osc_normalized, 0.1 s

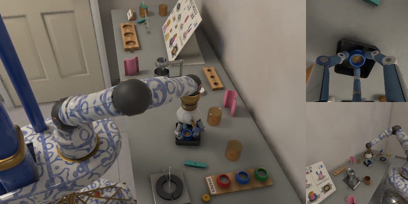R 477 -95 814, 0 0 -100, -73 69 0, 46, tips 0 -31 147, 27 16 147, -27 16 147. Base. Camera 57 -747 1707, 28 67 -68, 91 -41 -3

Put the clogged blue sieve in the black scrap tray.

[0.001, -0.006, 0.084, 0.000, -0.014, -0.013, 0.34, 0.000, 0.000, 0.000, 0.000, 0.000, 0.000, 0.000, 0.000, 0.000, 0.000, 0.000, 0.000]
